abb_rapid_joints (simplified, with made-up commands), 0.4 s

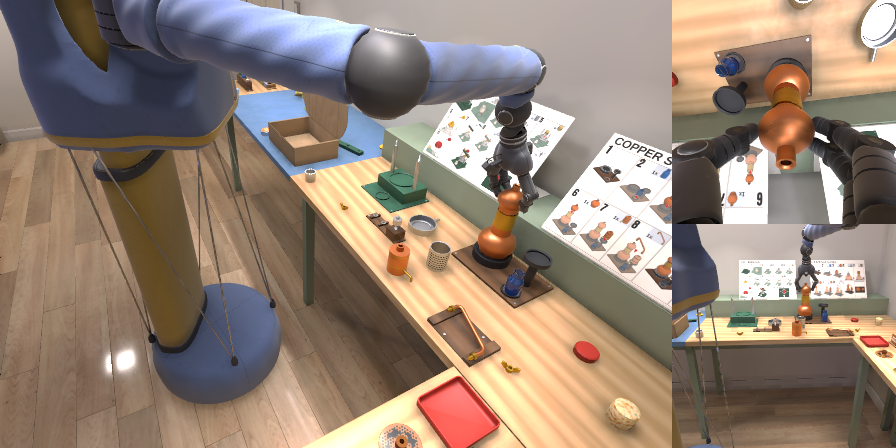R joints 88 36 -96 83 -65 -11 28, 977 -204 228, 34 10 -94, -30 95 -1, 65, tips 0 -43 176, 15 44 178, -15 43 178. Torso joints 835. Base. Camera 488 -1093 765, 1 81 -59, 100 2 4
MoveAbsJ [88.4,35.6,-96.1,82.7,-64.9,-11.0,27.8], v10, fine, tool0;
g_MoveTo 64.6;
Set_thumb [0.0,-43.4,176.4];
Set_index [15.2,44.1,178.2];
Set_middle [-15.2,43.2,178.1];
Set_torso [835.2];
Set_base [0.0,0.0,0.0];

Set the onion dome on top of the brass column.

MoveAbsJ [87.7,35.8,-96.1,82.6,-63.9,-11.3,27.5], v30, fine, tool0;
g_MoveTo 50.0;
Set_thumb [0.0,-24.8,172.5];
Set_index [15.2,28.4,176.0];
Set_middle [-15.2,28.6,175.9];
